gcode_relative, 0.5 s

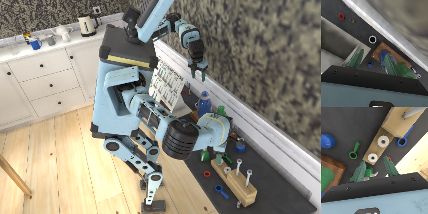R 404 -367 96, 0 -1 -100, -47 -88 1, 52. L 425 129 239, 8 6 -100, 66 -76 0, 61. Base. Camera 141 -1027 941, 2 80 -61, 99 -11 -11

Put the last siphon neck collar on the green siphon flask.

T2 G91 G1 X-0.6 Y11.7 Z-114.3 A1.5 B-1.5 C4.8 S60.6
